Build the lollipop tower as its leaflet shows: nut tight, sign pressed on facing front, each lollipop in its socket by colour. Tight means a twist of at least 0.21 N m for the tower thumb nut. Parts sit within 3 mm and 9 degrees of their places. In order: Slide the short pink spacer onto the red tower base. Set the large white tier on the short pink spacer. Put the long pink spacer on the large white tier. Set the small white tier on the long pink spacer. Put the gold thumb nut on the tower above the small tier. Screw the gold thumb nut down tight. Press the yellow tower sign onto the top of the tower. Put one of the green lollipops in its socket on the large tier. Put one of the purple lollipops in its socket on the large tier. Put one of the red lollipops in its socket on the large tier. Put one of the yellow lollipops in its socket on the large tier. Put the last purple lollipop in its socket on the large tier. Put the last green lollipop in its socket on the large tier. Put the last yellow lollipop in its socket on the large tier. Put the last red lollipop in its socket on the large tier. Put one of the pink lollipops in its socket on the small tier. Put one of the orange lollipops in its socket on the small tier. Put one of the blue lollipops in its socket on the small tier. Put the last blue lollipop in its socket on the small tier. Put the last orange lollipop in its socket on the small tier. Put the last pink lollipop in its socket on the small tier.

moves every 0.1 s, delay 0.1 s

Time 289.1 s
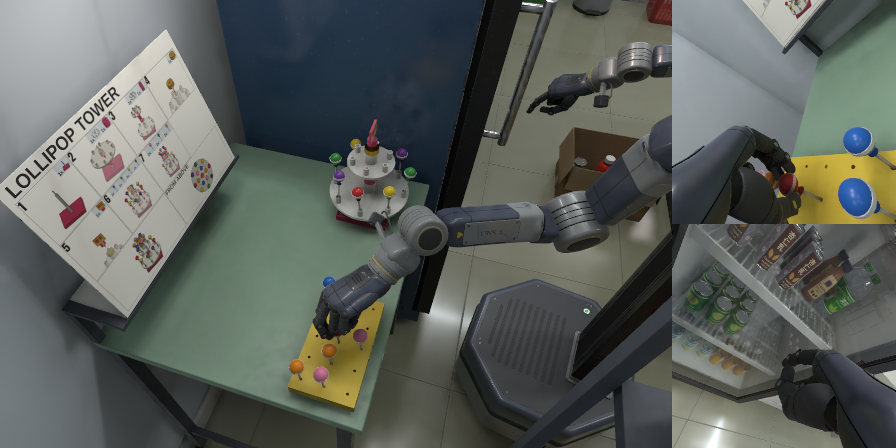C551 R646704504511598517415500553000t533578595i529610622m506540564r490537559l478538555e738639461 L500697344485593467591526531019t515470624i524436625m506436625r490460566l479461559e608669381

L500498499t501486496i499507498m500506498r500500497l501500497
L501495499m500507498r500500497l501499497
L501491500t500490497m500506498r500500497
L501484500t500492498i499505499m500505498r500500497l500500498
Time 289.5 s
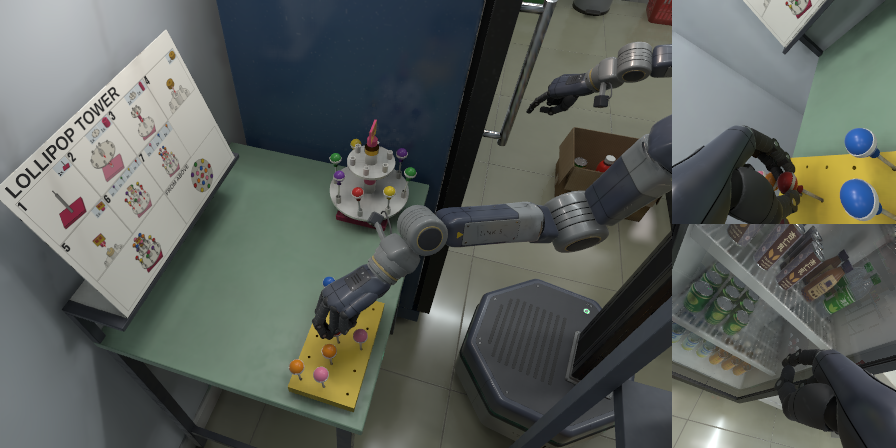C551 R646704504511598517415500553000t533578595i529610622m506540564r490537559l478538555e738639461 L500696344485593467591526531017t516468624i524437625m506436625r490460562l479460556e607669382

L502478500501501500500r500500497l500500498
L507479505501507500500l500500498
L513482513500514500500r500499497l500499498
L523480525500520500500
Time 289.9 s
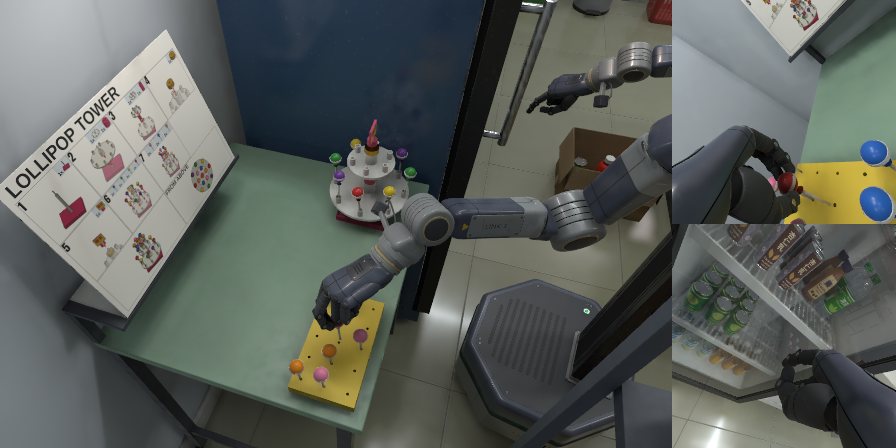C551 R646704504511598517415500553000t533578595i529610622m506540564r490537559l478538555e738639461 L501687346482593469593526524017t515469624i524437625m506436625r490460559l479460553e609670380

L530476536500524501500t501489497r500499498l500499498
L533475542500525501500t501488496i499506498m500506498r500499499
L533476545500523500500t501486496m500507498l500499499
L531478546501521500500r499499499
